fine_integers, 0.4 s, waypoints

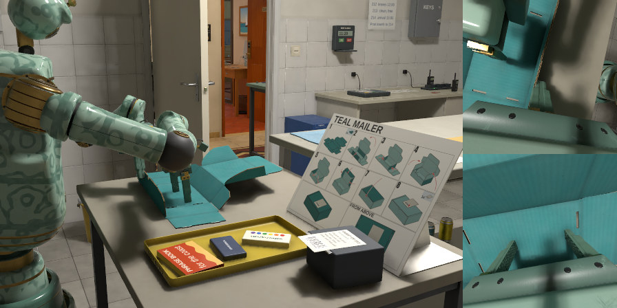R 485 -41 16, 10 0 -99, -2 -100 0, 96. L 391 60 58, -3 -37 -93, -100 2 2, 0. Base. Camera 13 -1315 478, 44 87 -25, 89 -45 0
48473,-4147,1587,31362,-280,1647,9557,39149,5984,5822,19847,-20205,3648,0,0,0,0

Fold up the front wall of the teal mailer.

48384,-4148,821,31378,-248,1550,9580,41870,6470,3463,19741,-20071,4091,31,7,4,2
